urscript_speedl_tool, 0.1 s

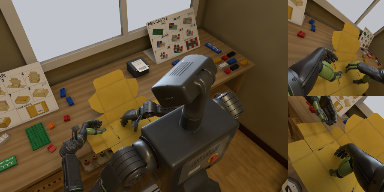R -81 1054 739, -4 100 -6, -86 -1 51, 54, tips 15 13 125, 21 81 126, 4 82 125, -12 82 121, -28 85 109. L -221 987 698, 84 36 42, 49 -15 -86, 41, tips 15 -19 124, 21 -75 125, 4 -76 125, -12 -77 121, -27 -80 109. Base. Camera 1082, 0 73 68, 100 0 0

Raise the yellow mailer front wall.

speedl(in_tool([0.001, 0.001, 0.005, 0.01, -0.03, -0.03]), a=5) # right
rq_move(111) # right
set_thumb([0.000, 0.000, 0.000]) # right
set_index([0.000, 0.000, 0.000]) # right
set_middle([0.000, 0.000, 0.000]) # right
set_ring([0.000, 0.000, 0.000]) # right
set_little([0.000, 0.000, 0.000]) # right
speedl(in_tool([0.001, 0.000, 0.003, 0.00, 0.00, 0.00]), a=5) # left
rq_move(134) # left
set_thumb([0.000, 0.000, 0.000]) # left
set_index([0.000, 0.000, 0.000]) # left
set_middle([0.000, 0.000, 0.000]) # left
set_ring([0.000, 0.000, 0.000]) # left
set_little([0.000, 0.000, 0.000]) # left
set_base([0.000, 0.000, 0.00])
